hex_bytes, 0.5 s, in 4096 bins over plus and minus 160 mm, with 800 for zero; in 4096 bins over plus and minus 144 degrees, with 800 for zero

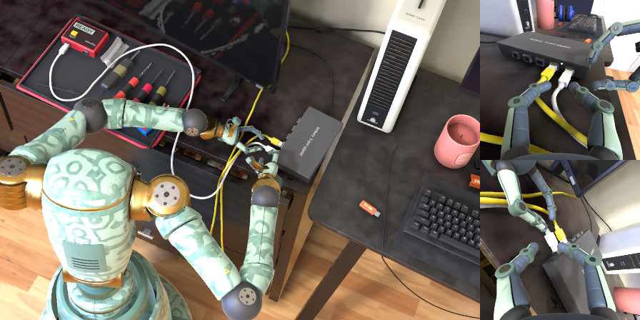R 164 1667 973, 10 38 92, 60 -76 25, 21, tips 0 -30 97, 0 2 95. L 141 1685 1016, 95 27 -14, -15 0 -99, 19, tips 0 15 96, 0 -15 96. Camera 1714, 5 87 50, 100 -5 0

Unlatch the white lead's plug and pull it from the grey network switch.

77B7AE82C7E57CF803C098008008008008008007BE84D907801813801C4C800800800800800800
